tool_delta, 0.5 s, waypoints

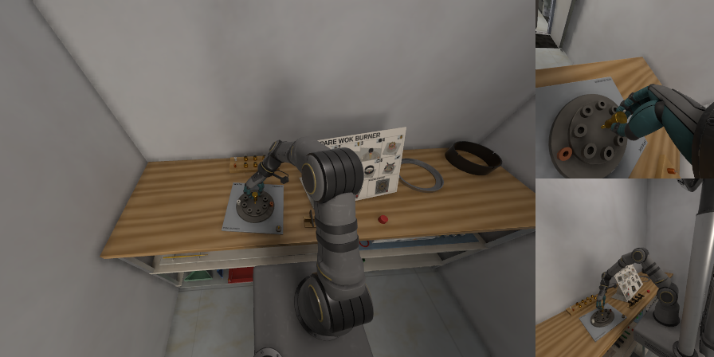R -51 597 421, 1 100 -1, -95 0 -32, 17, tips 13 24 104, 20 54 105, 4 53 106. Base. Camera 693, 0 76 65, 100 0 0

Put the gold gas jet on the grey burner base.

R499504514500499497485t502519493i498489496m500490496 B500500500
